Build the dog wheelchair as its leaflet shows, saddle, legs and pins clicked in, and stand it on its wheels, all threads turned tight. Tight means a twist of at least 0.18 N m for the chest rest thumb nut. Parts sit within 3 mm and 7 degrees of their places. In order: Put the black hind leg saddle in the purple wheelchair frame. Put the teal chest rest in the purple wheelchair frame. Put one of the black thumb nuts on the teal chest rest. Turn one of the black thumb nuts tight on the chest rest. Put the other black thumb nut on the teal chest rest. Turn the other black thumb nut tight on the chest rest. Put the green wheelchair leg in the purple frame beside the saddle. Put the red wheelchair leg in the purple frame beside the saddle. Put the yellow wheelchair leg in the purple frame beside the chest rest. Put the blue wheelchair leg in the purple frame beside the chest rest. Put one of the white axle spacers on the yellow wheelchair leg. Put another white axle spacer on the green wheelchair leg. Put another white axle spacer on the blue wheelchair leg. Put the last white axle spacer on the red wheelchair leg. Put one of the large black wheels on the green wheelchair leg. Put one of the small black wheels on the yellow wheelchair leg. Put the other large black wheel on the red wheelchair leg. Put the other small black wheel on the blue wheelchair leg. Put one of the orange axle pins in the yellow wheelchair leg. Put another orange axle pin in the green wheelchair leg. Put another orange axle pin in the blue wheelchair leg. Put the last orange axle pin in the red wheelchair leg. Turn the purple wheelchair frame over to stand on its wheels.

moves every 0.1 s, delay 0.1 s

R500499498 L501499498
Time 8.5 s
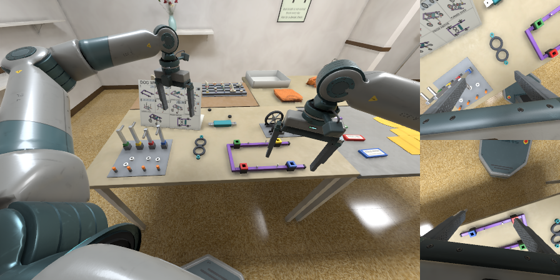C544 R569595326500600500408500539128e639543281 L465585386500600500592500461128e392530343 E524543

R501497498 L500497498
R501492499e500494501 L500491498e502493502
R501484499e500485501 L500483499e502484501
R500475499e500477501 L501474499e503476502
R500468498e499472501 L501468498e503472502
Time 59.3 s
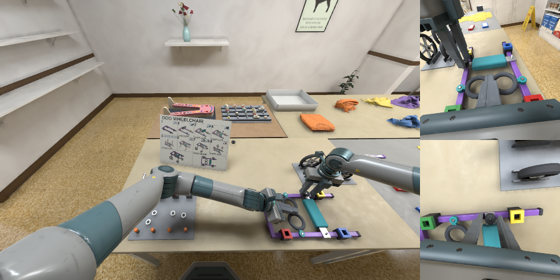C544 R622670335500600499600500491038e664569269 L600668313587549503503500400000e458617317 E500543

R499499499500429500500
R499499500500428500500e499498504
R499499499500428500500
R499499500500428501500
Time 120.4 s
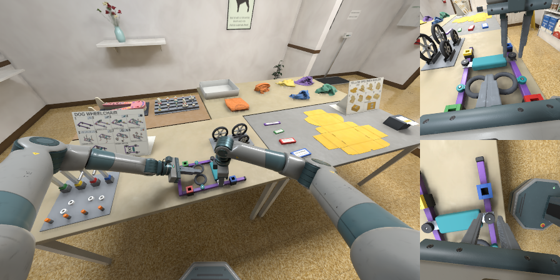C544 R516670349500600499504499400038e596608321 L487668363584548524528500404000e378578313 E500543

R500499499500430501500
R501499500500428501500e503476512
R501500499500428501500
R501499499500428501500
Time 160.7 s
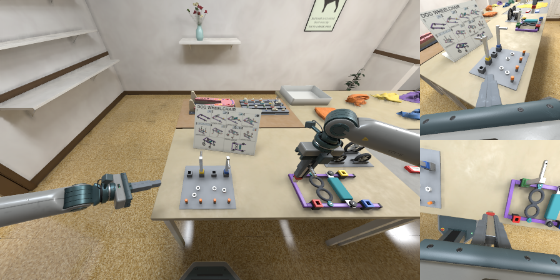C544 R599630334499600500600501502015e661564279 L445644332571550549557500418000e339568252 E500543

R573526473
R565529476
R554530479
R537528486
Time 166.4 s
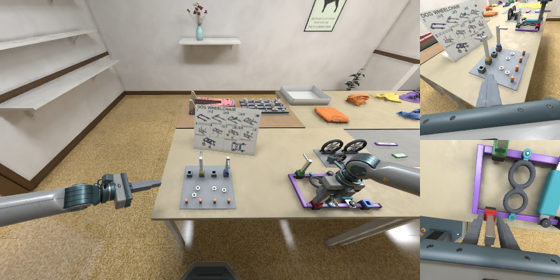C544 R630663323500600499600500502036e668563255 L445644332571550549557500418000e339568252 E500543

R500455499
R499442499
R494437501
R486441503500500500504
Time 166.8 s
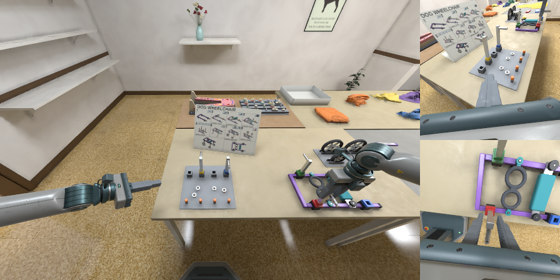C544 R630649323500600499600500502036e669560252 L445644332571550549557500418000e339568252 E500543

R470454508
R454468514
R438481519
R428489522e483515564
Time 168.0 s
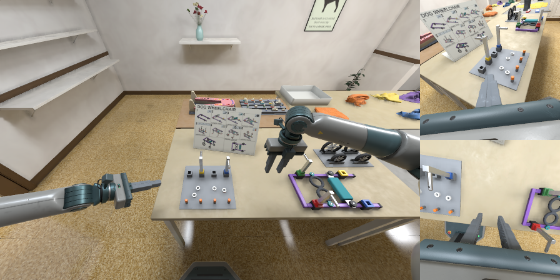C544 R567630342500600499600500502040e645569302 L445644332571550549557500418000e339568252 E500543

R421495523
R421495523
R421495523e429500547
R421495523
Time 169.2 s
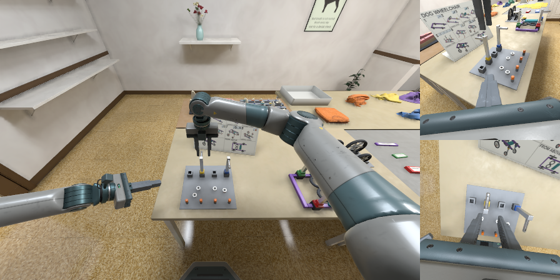C544 R492631363501600499600499503040e575570339 L446644331571550549557500418000e340568251 E500543

R497560502
R501563500
R501561499
R501555498
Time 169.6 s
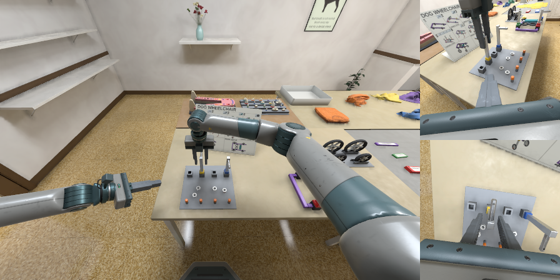C544 R490651364500600499600500503040e570581338 L446644331571550549557500418000e340568251 E500543

R501541499
R502526499
hold
R501504499
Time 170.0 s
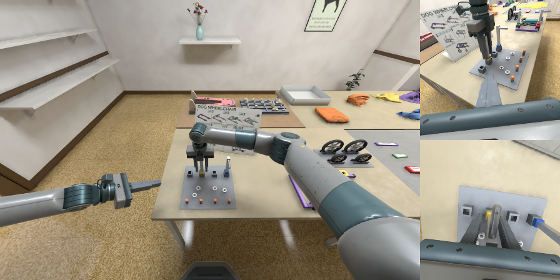C544 R490665364500600500600500503040e570589335 L446644331571550549557500418000e340568251 E500543

hold
hold
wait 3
R502498499
R503499498
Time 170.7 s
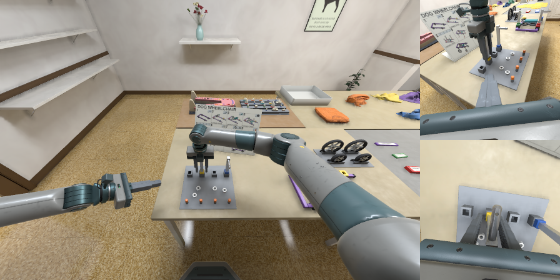C544 R490666364500600500600500503040e570590335 L446644331571550549557500418000e340568251 E500543

hold
hold
R501499499
hold
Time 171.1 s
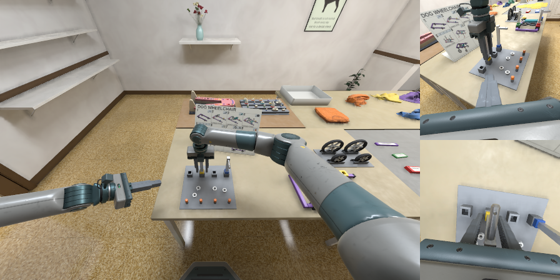C544 R490666363500600500600500503040e570590335 L446644331571550549557500418000e340568251 E500543

hold
R500498500
R499498500500500501460
hold
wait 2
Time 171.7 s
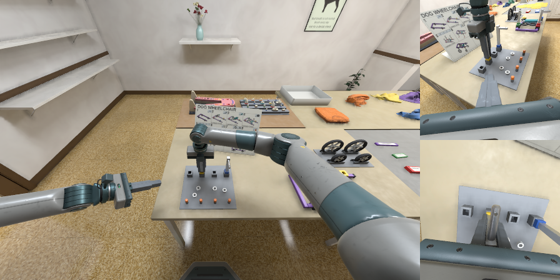C544 R490665364499600500600501503015e570590335 L446644331571550549557500418000e340568251 E500543

R501497499
R501490499
R502479500
R504466500
R508458502
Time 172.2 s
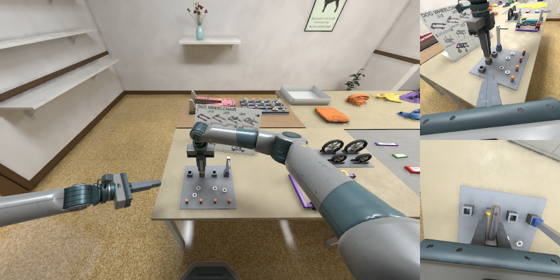C544 R490662364499600500600501503015e571589335 L446644331571550549557500418000e340568251 E500543

R521459506
R536466512
R555475519
R568483524
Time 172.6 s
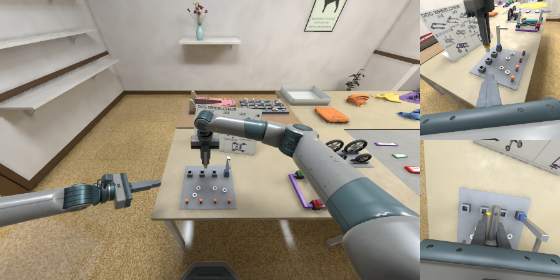C544 R497649367499600500600501503015e577581337 L446644331571550549557500418000e340568251 E500543

R576488526
R579490527
R580490527
R580490527
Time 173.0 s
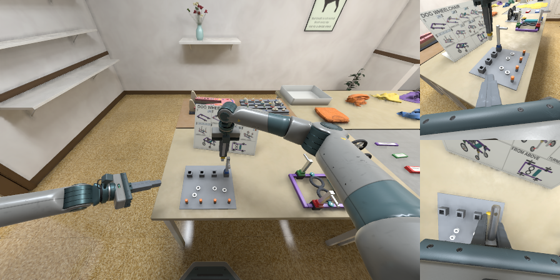C544 R525645378499600500600501503015e599576333 L445644331571550549557500418000e340568251 E500543

R580490526
R580491524
R580492516
R580494506
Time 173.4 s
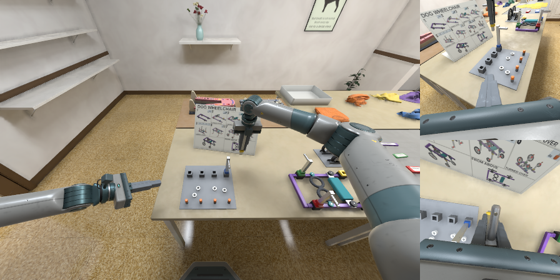C544 R548642386499600500600501503015e610574329 L445644331571550549557500418000e340568251 E500543

R579496492
R577497479
R574499466
R571499457e554494452
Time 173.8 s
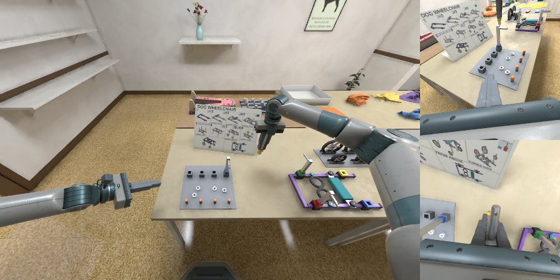C544 R578641382499600500600501503015e632572315 L445644331571550549557500418000e340568251 E500543

R569499452e553491447
R568499449
R567499448
R567499447
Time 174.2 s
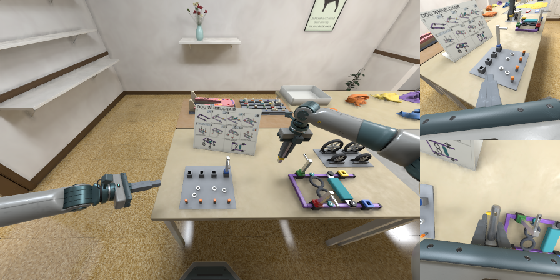C544 R601641367499600500600501503015e650569296 L445644331571550549557500418000e339568252 E500543

R567499448
R565499449
R556499456
R543499465
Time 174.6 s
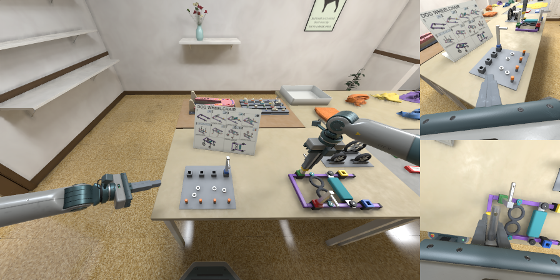C544 R621641352499600500600501503015e660566280 L445644331571550549557500418000e339568252 E500543

R526499479
R512499490
hold
hold
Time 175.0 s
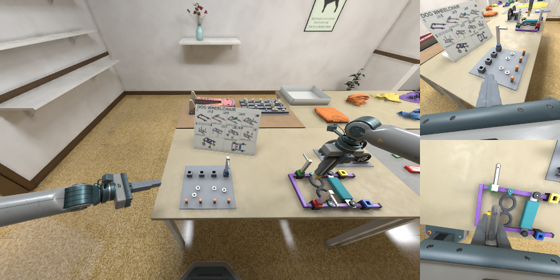C543 R630641346499600500600501503015e665563269 L445644332571550549557500418000e339568252 E500543

hold
hold
hold
hold
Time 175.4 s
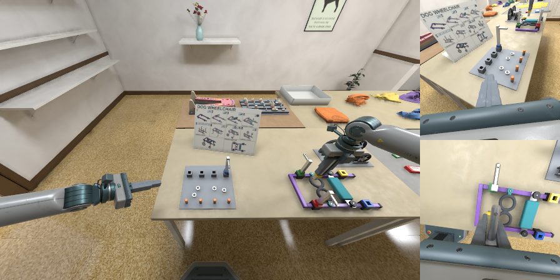C544 R630641346499600500600501503015e665563268 L445644332571550549557500418000e339568252 E500543

R499499499
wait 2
R499499499 B501497500
B504489500
B508476500
B511464500
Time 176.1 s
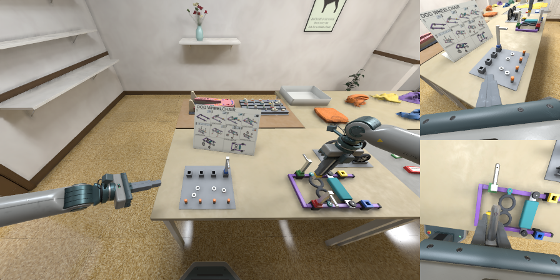C543 R631641346500600500600500503015e666563269 L446644332571550550557500418000e341568252 E500543

B514453500
B517445499
B519440499
B520439500
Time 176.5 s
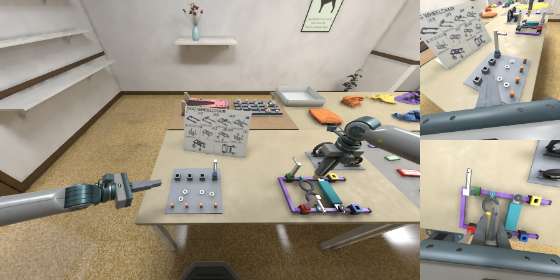C543 R631641346499600500600501503015e665563269 L446644332571550549557500418000e340568252 E500543

B520439500
B518442500
B516448499
B514457499
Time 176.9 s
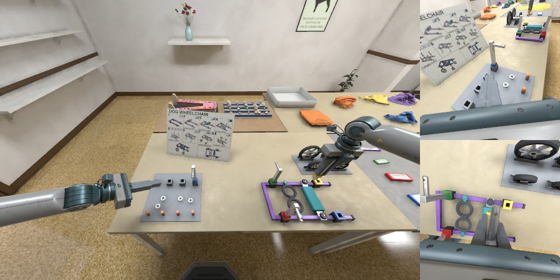C544 R630642346499600500600501503015e664563268 L445644331571550549557500418000e339568252 E500543

B511468500
B506480500
hold
hold
